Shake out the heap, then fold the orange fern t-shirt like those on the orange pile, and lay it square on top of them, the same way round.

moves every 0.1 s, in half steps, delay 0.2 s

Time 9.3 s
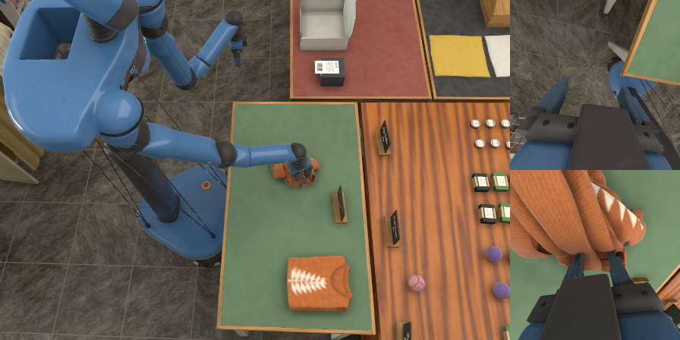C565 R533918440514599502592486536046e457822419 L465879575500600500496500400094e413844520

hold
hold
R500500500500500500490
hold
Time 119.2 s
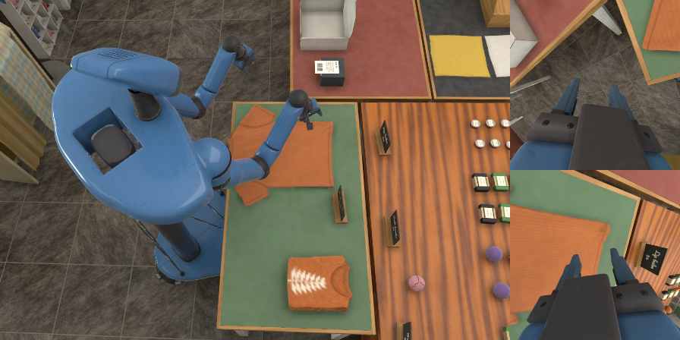C565 R547885494533592522589462526056e486879432 L479885565529592524438538432057e417881508

R506508506506528504503 L505510482495490497495
R506510506506528504495 L506510481494490500500
R506510506506528504500 L506510481494490500505
R506512506506530504500 L506512481495490497500
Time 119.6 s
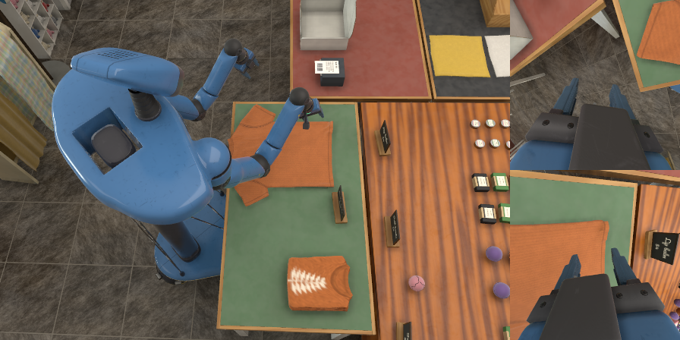C565 R548887496534592518593465505059e486878434 L481888561529593523443536426060e417883506

R507512508506532504500 L506512479495490497500
R507510508506532504500 L506510479493488498500
R507510508506532506500 L504512480494488500500
R508512506506532506500 L506512479494490500500
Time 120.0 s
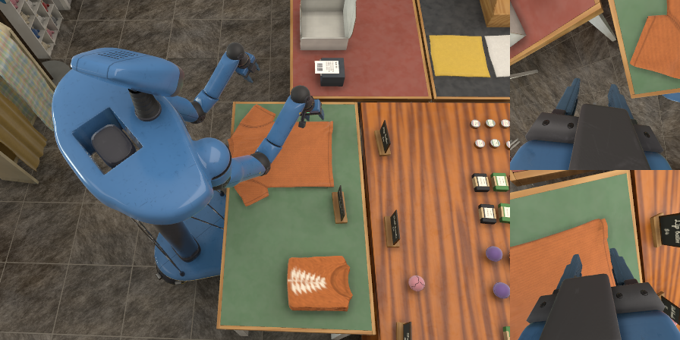C565 R550890497535593514593468482054e487877435 L482890557528594521450533420055e417883503

R508512506504532507500 L508512479493490498500
R507512508506532504500 L506512479493488498500
R507512508506532504500 L506512479493488498500
R506512506506532506500 L506512479493488498500
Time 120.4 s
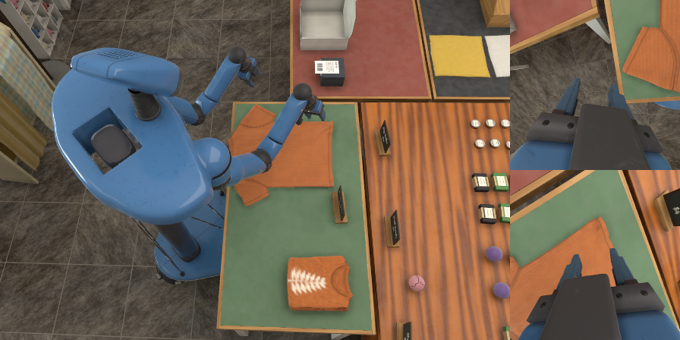C565 R552893499533594510587474458054e488874438 L484893552527594519457529414055e417884501

R507510508506532506503 L506512479496488499503
R507512508506532504500 L506512479496490499500
R507512508506532504500 L506512479493490498500
R505510509506532506496 L506512479493488498500
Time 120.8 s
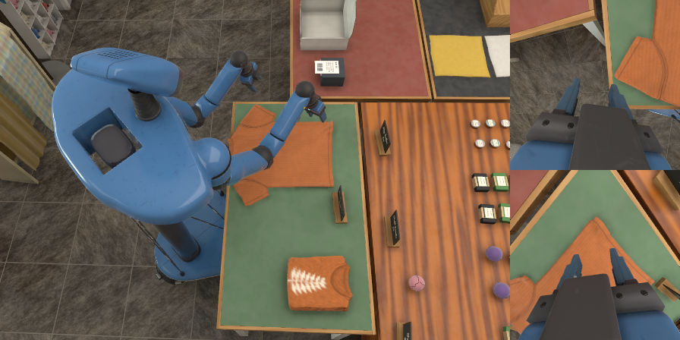C565 R553896501531595506574480436054e490872440 L485896548526595517466526409055e416885499

R505510509506530506500 L506512479493488498495
R506512506506530504500 L506512481493490498500
R506510506506530504500 L506510481496490499500
R506510506506528504500 L506510481496490499500
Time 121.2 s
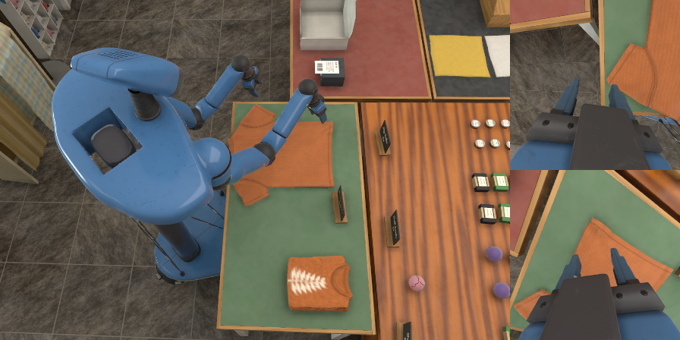C565 R555899503528596503557486419054e492869442 L486899543526595514475521406058e415886497

R504510507506528504500 L506510481493490498500
R504510507506528504500 L505510482493492498500
R505510509504526505503 L505510484496492499500
R504510507504524505500 L505510484496490499500
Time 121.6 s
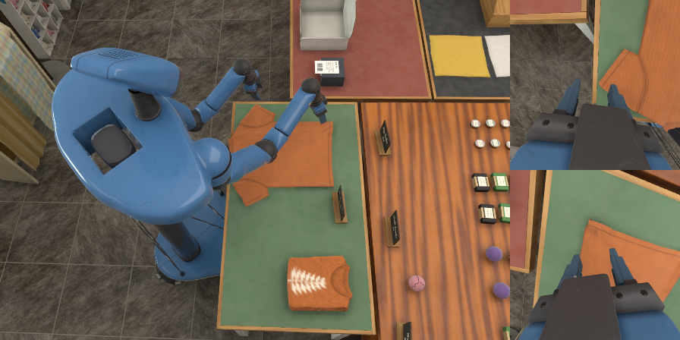C565 R556901505525597501537491408053e494867444 L488901539526596512482517403053e415887495

R504508507506524504500 L505508484496492499500
R504508505505524503500 L505508484496492499500
R504506505503522503503 L504508486495492497503
R504506505503518503496 L503506489497494497500
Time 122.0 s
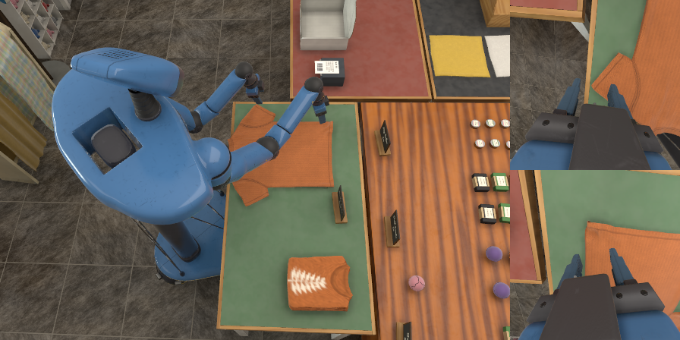C565 R557904506521598500518496402053e496864446 L489904535526596511489514402053e415887493

R502506506503518503500 L503506489497494499500
R502506506503516503500 L504506488496494501500
R503504503503514503500 L503504491497494499503
R503502501503508501500 L503502495499498498496
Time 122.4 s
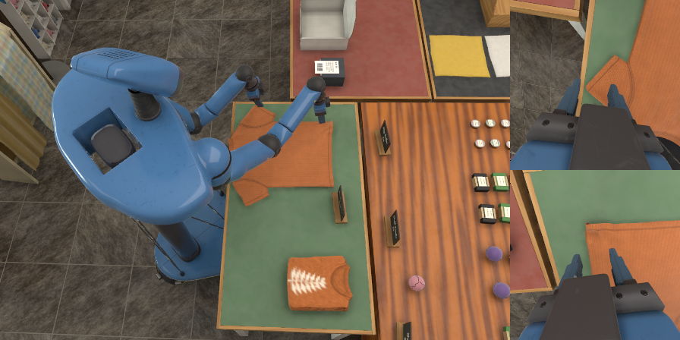C565 R558905508519598499503498400052e497861447 L490905532526596509495511401053e414888492

hold
hold
R498500501500500500500 L498498501500500500506
hold
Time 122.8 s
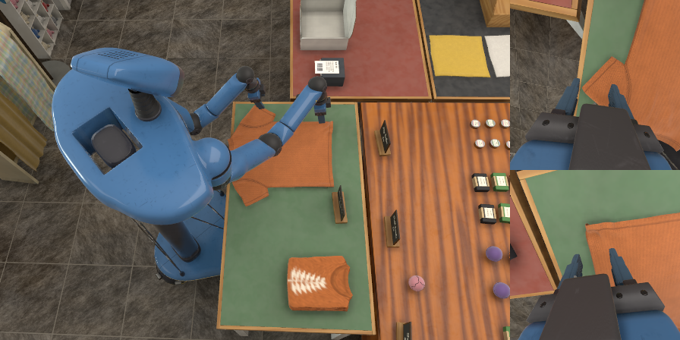C565 R558906508517598499496500400052e498860447 L491906531527596509497510401056e414888492

R500498500
hold
hold
hold
hold
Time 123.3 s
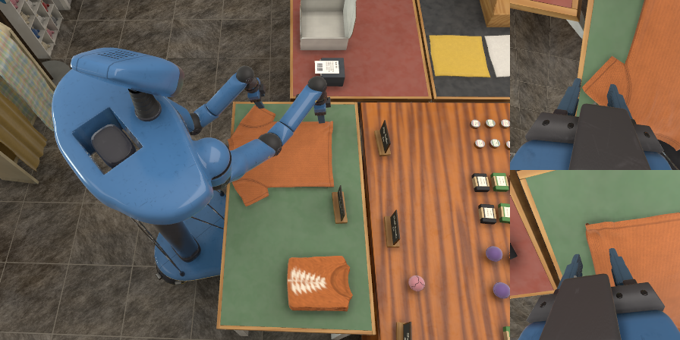C565 R558906508517598499496500400052e498860447 L490906531527596509497510401052e414888492

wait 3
R500504500500500500503 L497502503499500503500
R500510500499500503500 L494508506496500506503
R500516500499500504500 L492514509494500508500
R503520501497500505495 L490520509494500508496
R502526499498502507500 L489526510493500511500
R502528499498502507491 L487530511492500513492
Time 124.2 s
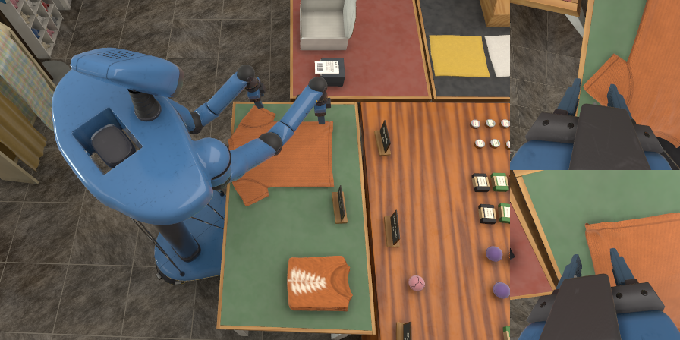C565 R558908508516599499496499400055e499860448 L489908532523597506496507400052e415887493

R500532500496500508500 L489530510490500516500
R500532500498500507500 L490530508490502516496
R500530500500500506500 L493532504493502511500
R497530499499500504500 L494532502496500508500
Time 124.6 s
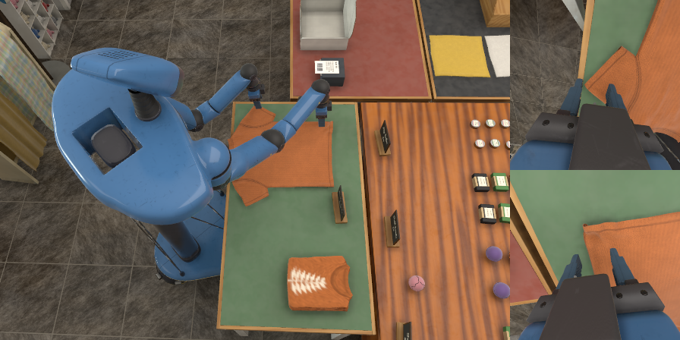C565 R559915508510599496496496400055e501855450 L487914535513599500496500400046e416886496

R500526500 L496528501
R500522500 L498522501498500501500
R500516500 L497518499
R500512500500500500503 L500512500
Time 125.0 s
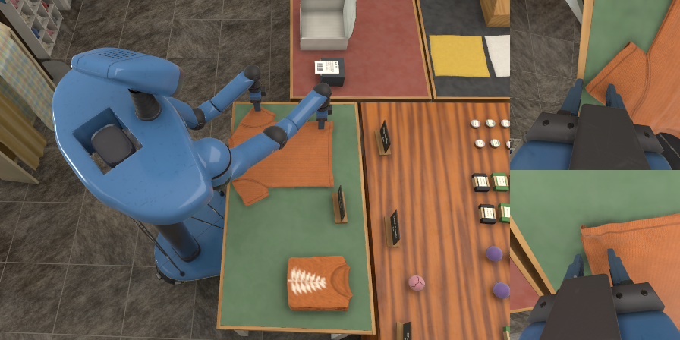C565 R559922508507600495496496400046e503852451 L486921535507600496495496400045e417885497

L500506500
hold
hold
R500502500500500500503
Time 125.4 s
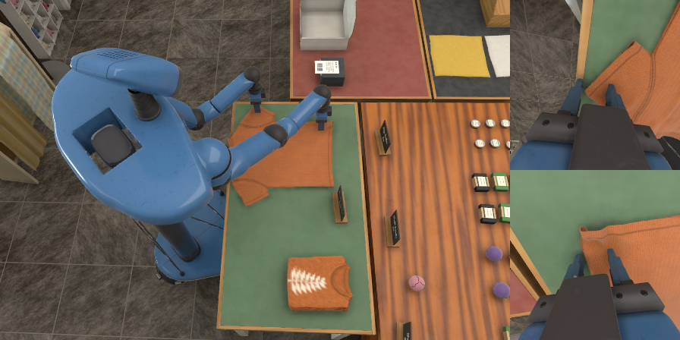C565 R559924508507600495496496400046e504850451 L485924535507600495495495400045e417886496

R500502500500500500496
hold
hold
R499502498500500500493 L499502498500500500493
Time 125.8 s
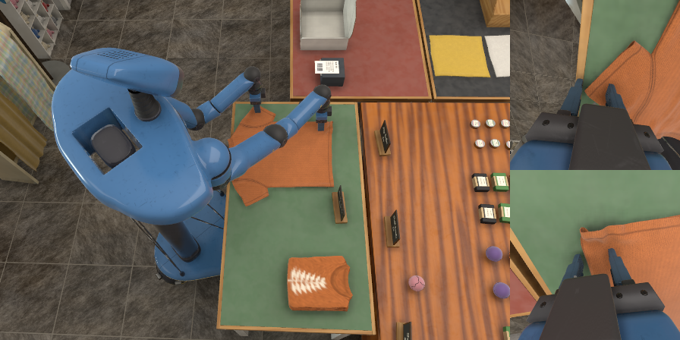C565 R559924508507600495496496400049e504850451 L485924535507600495495496400045e417886496

R499502498500500500487 L501502497500500500487
R499500496 L501502496
R499502498500500500490 L501502496500500500481
R501502497500500500490 L501502496
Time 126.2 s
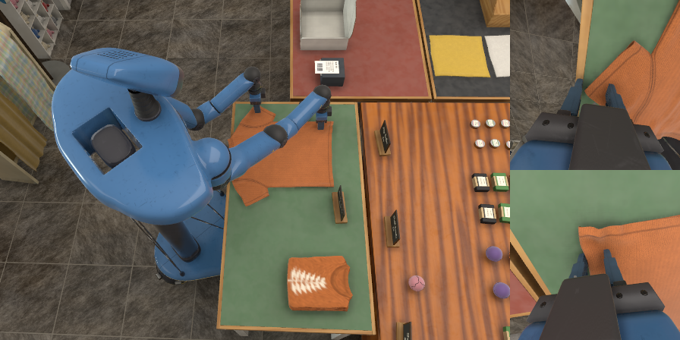C565 R559924508507600495496495400032e504851451 L485924535507600496495496400045e416886496

R499502498500500500495 L499500496500498500490
R499502498 L499502498500500500490
R499502498502500499492 L501502497500500500490
R501502497
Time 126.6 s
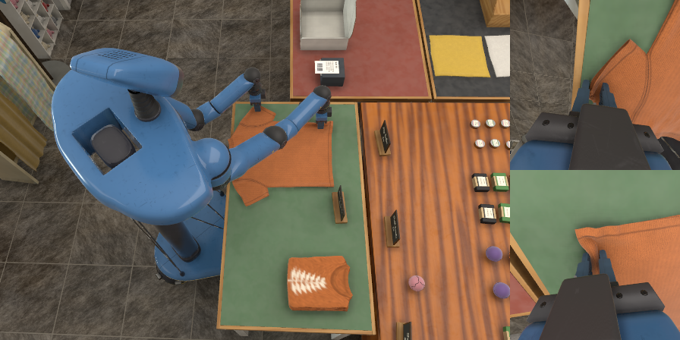C565 R559924507507600495496495400018e503852451 L485924534507600496496496400023e416886496

R501502496500500500497 L499502498500500500494
L501502497500500500494
R501502496500500500495 L501502497
L501502496
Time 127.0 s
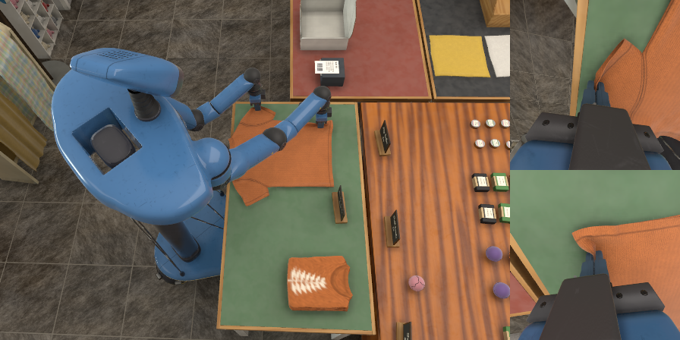C565 R559924507507600496496496400005e503854450 L485924534507600495496496400005e416886495

R501502496
L499502496
hold
hold
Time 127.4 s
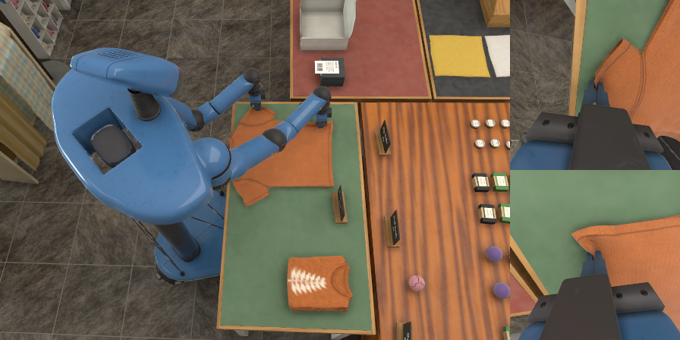C565 R559924506507600496496496400003e502855449 L485924533507600496496496400005e416886495

hold
R500496500 L501486497503500495500
R499488498502500499500 L501470497505500490500
R499484498506500498500 L501460496506500487500
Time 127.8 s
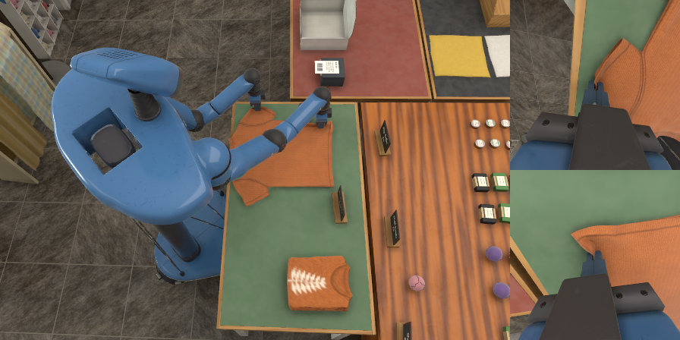C565 R559924506507600496496496400003e502855449 L485924533507600496496496400005e416886495

R499484498506500498500 L497458490506500485500
R499484496506500498500 L498456486506500485500
R500482494506500498500 L498454482508498485500
R501484491506498498500 L500454475506500485500
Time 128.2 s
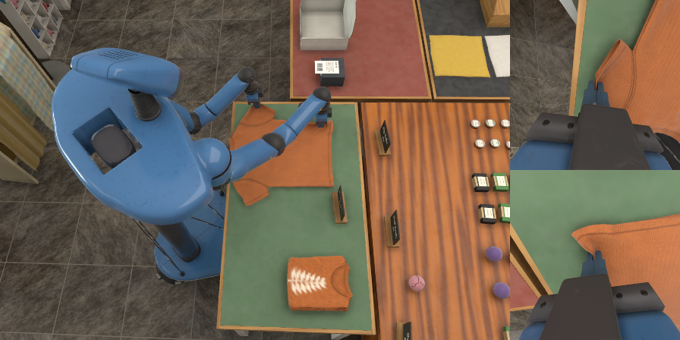C565 R559921506508600499495499400003e501859447 L485915531517598501496501400005e413888493

R501482491506498498500 L500452468504500486500
R498484488508500498500 L498452463504500486500
R498484486508500499500 L496454455502500487500
R499486484508500499500 L496458449500500487500
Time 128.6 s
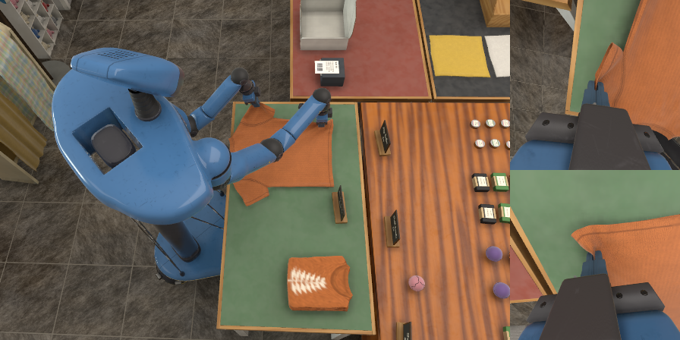C565 R559917504510599504496504400003e499863443 L485904525528596505497506400005e409890490

R500486481508500498500 L498464442498500488500
R499488479508500498500 L498468435499500490500
R499490477508500499500 L496474430499500490500
R499492477509498501500 L495480428499500492500
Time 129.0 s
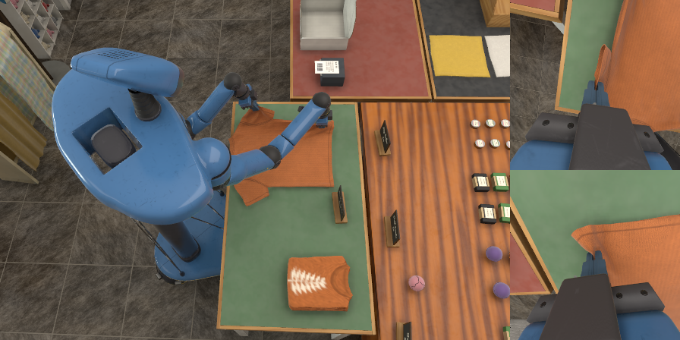C565 R559914500511599510496511401003e497869438 L484895513538592505498507400005e406891485

R498494475510498499500 L497488425499502496500
R498498475510500499500 L496496423497502499500
R498500475508500499500 L496504423496502499500
R499502477509500501500 L497512427494502502500
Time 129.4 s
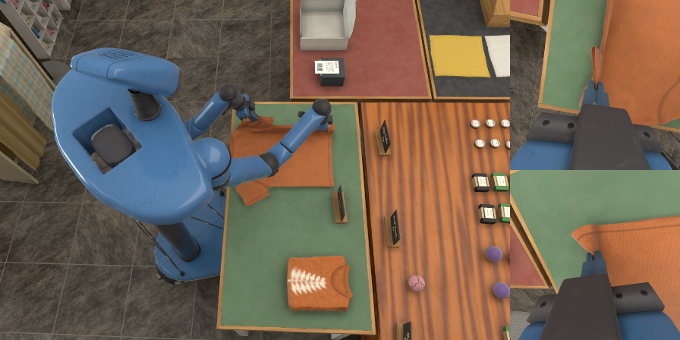C565 R558912494511598517497518402003e495874432 L484892497542591505497507400005e403893480

R499506477511500501500 L497520432492502502500
R499506479510500499500 L495526434493502504500
R498508482508500499500 L496530438495500504500
R499510484508498499500 L497536446495500504500
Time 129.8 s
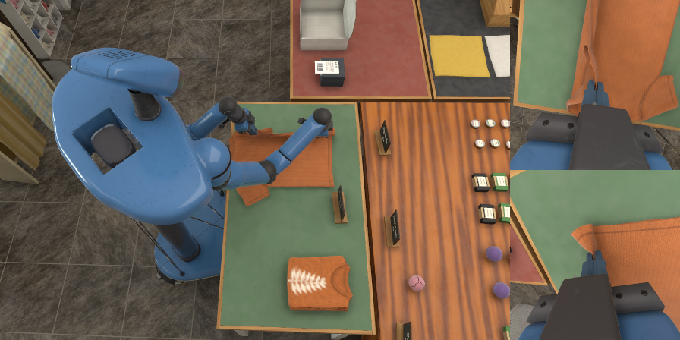C565 R558913489511596524497525403003e493878426 L483895481541591501496503400005e399894476

R499512485510498499500 L498540454497502505500
R498514488509500501500 L498542461500502506500
R501512489509500501500 L498544467501500508500
R501512491509500501500 L498542473499500511500
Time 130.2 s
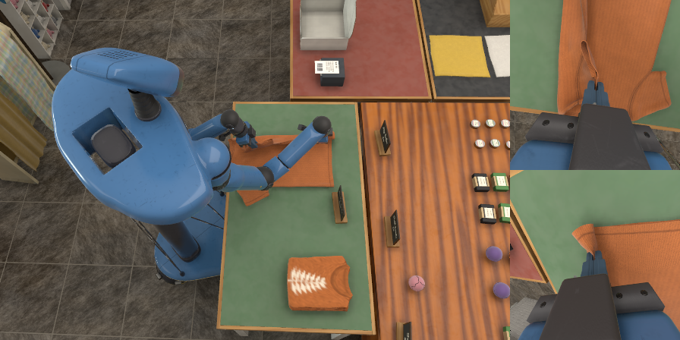C565 R558916486511594531498531405003e490882421 L482903469537593499496500400005e395894474

R500514494508500499500 L498542480499500511500
R499512496506500500500 L499540485499500511500
R499512496506500500500 L499536490499500511500
R499510498506500500500 L498532494501500510500
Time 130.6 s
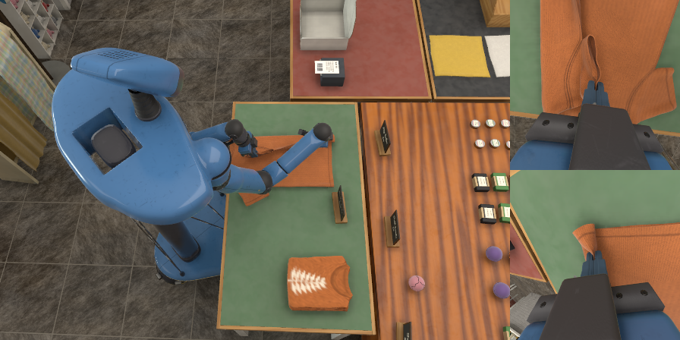C565 R558919484511592536498537407003e489884418 L482913464530595499496500400005e394894473

R499508498506498500500 L499528496501500508500
L499516498499500504500
hold
hold
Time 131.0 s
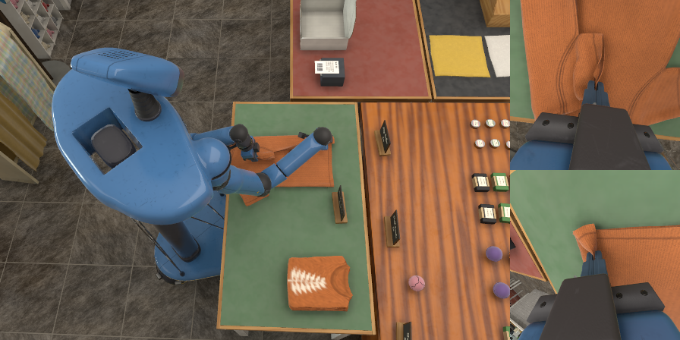C565 R558921483510591540498541409003e487885416 L482920463523597499496500400005e395894473

hold
L500500500
R500500500500500500525 L500500500500500500524
hold
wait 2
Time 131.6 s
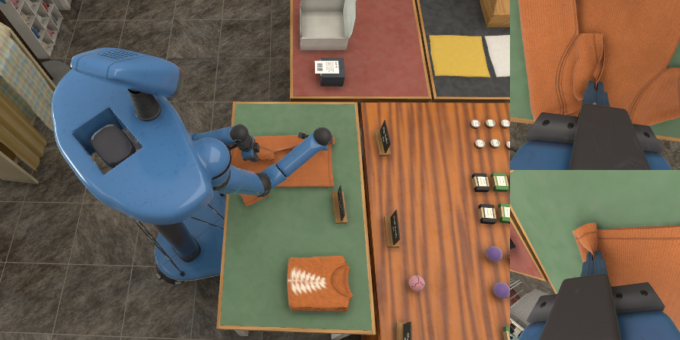C565 R558921483510591540498541409005e487885416 L482920463523597499496500400005e395894473

hold
hold
R501496497 L499496498
R501486489 L499486490
R499474484500500500505 L499474485500500500505
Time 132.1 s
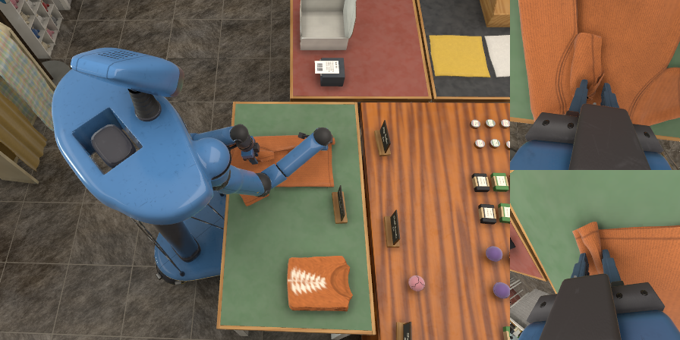C565 R558921484510591540498541409028e487885416 L482920463523597499496500400029e395894473

R498466482497502499500 L500466487
R499462484492502496508 L503462491501500496508
R498458488485502492500 L504458494499500490500
R498454492480504490512 L506454500500500487512
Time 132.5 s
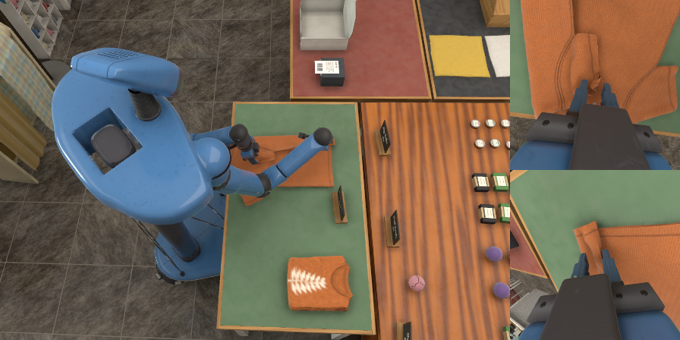C565 R558916480511591540498540408028e487885415 L482915460523597499496500400029e398894472

R496452493477504489500 L510452505499500485500
R494452494477504489503 L511454507499500485503
R490454495477502489500 L512456511499500485500
R491456497480502490500 L513458513500500487500
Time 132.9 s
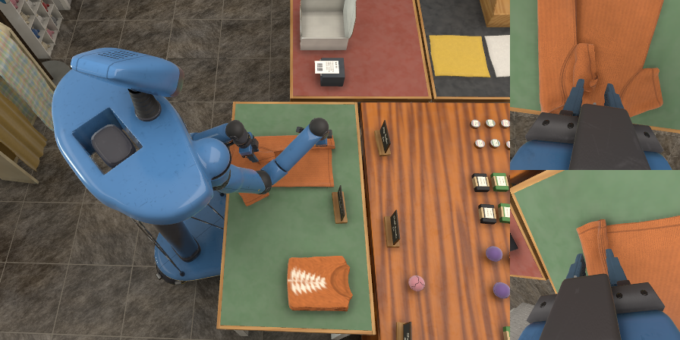C565 R557906478519595527498527404040e488884419 L483905460532595499496500400041e399894472

R491462499485502492500 L511464515499500490500
R491472499487502494500 L509474514500500494500
R496486499
R498496501498500501505 L500496500499500498505
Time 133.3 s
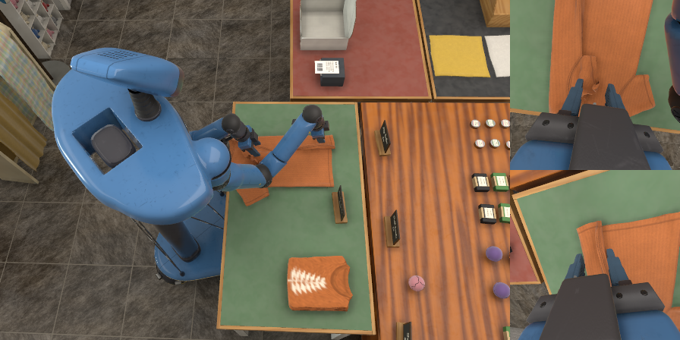C565 R555896477526596512498513401043e489881424 L486896463541591498496500400044e401893472

R499500498
L500500500
hold
R500500500500500500505
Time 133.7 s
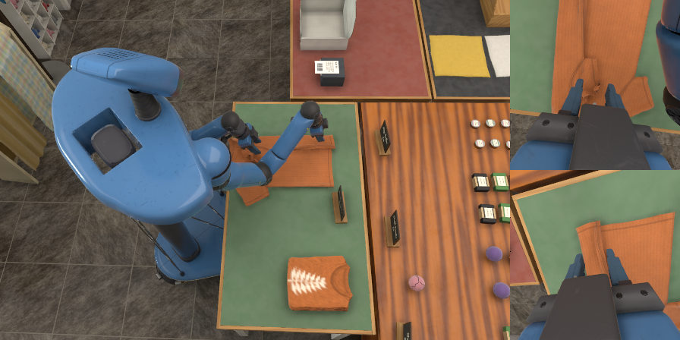C565 R554894477528596509498510401043e489881426 L486894464542591498496500400044e401893472

R500500500500500500497 L498500501500500500497
hold
hold
hold
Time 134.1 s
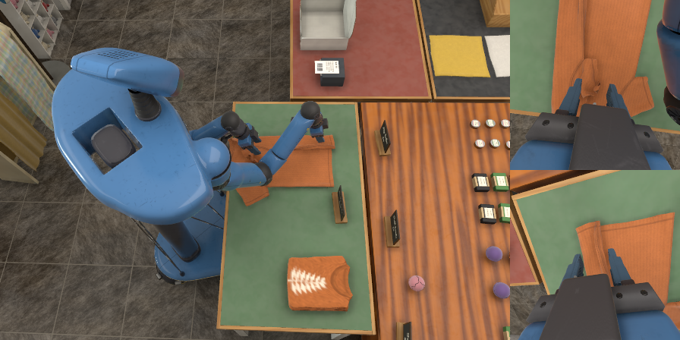C565 R554894477528596509498510401048e489881426 L486895464542591498496500400049e401893472

hold
B497497500
B492491500
B485483499
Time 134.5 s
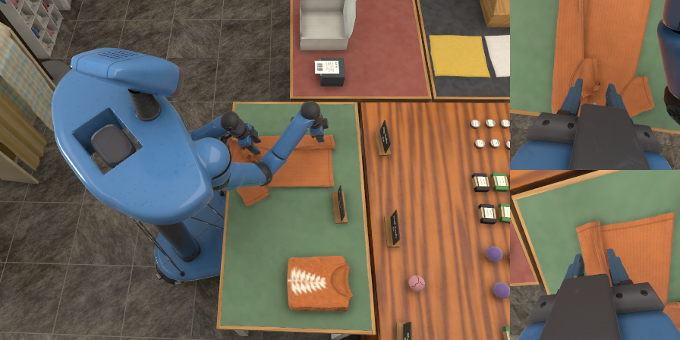C565 R554895477528596509498510401045e489881426 L486895464542591498496500400046e401893472

B478476498
B473471498
B470468498
B469466498
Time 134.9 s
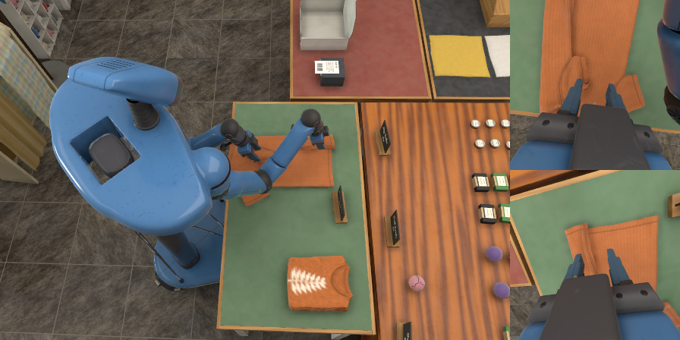C565 R554895466527596509497510401045e488881416 L486895452542591498495500400046e401893463

B469466498
B470467498
B473470498
B477475498
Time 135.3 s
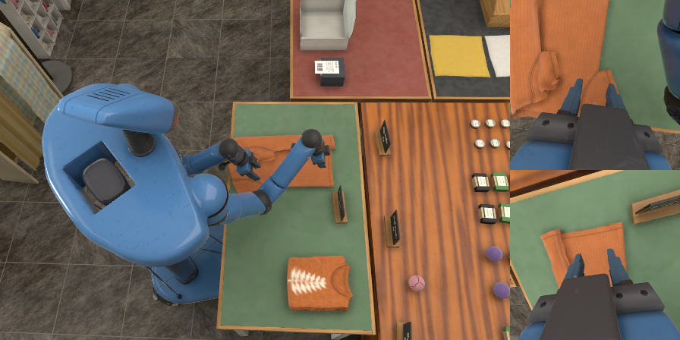C565 R554894444528596509497510401045e487881395 L485895431542591498495500400046e400893443

L501500502 B483482499
B489489499
hold
R500502506
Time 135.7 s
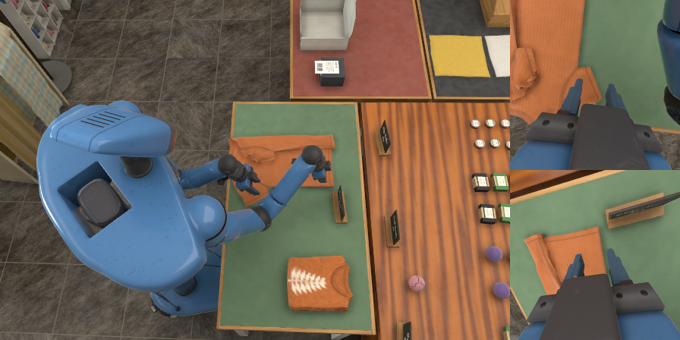C565 R553894428528596509496511401045e487881380 L485894416542591498494500400046e400893427

hold
hold
hold
hold
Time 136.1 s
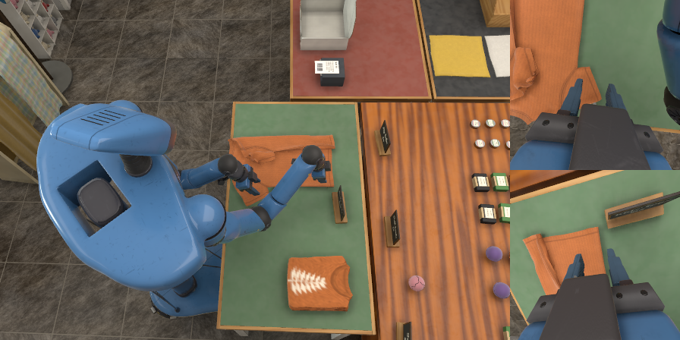C565 R553895429528596509496510401045e486881378 L485895417542591497494500400046e400893426

hold
hold
hold
hold
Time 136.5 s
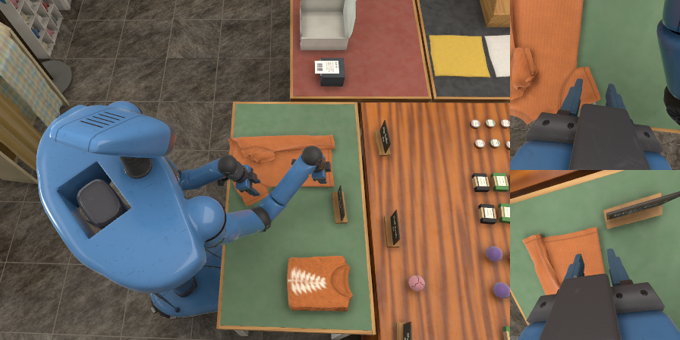C565 R553895428528596509496510401045e487881378 L485895416542591498494500400046e400893426

hold
hold
hold
hold
